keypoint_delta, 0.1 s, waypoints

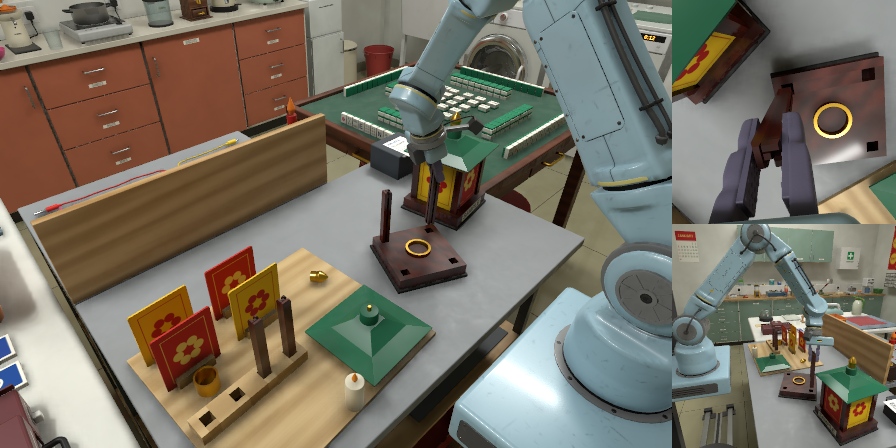R 204 483 812, 33 94 11, 31 0 -95, 15. Base. Camera 665, -1 60 80, 100 2 0

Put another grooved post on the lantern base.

R501507499504500486495500514 B500500500
